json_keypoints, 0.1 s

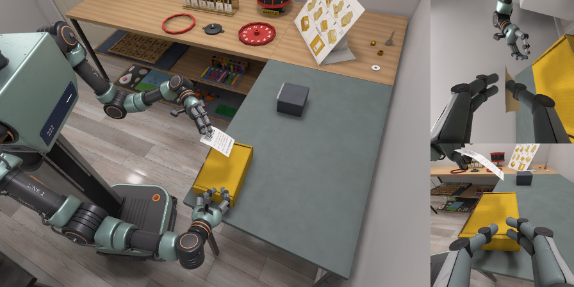R 634 -152 946, 17 90 -41, 98 -19 0, 13, tips 0 -16 146, 12 14 147, -12 15 147. L 587 21 1048, 50 -86 -12, -14 6 -99, 12, tips 0 15 146, 12 -14 146, -12 -14 146. Base. Camera 759 -534 1764, -15 57 -81, 99 10 -11
{"right": {"points": [613.3, -260.0, 995.2, 617.6, -149.3, 946.2, 649.9, -155.4, 946.3], "thumb": [0.0, -15.5, 145.7], "index": [11.5, 14.2, 146.7], "middle": [-11.5, 14.5, 146.8]}, "left": {"points": [527.0, 123.7, 1062.6, 584.9, 21.8, 1032.2, 589.5, 20.0, 1064.2], "thumb": [0.0, 15.5, 145.9], "index": [11.5, -14.2, 146.5], "middle": [-11.5, -14.0, 146.3]}, "base": [0.0, 0.0, 0.000]}

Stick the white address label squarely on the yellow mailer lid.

{"right": {"points": [613.3, -260.4, 995.1, 617.5, -149.8, 945.9, 649.9, -155.9, 946.0], "thumb": [0.0, -15.8, 145.8], "index": [11.5, 13.8, 146.3], "middle": [-11.5, 14.2, 146.3]}, "left": {"points": [532.1, 98.5, 1049.4, 585.6, -3.9, 1013.2, 592.7, -6.2, 1044.6], "thumb": [0.0, 15.4, 145.9], "index": [11.5, -13.8, 146.5], "middle": [-11.5, -14.1, 146.2]}, "base": [0.0, 0.1, 0.000]}
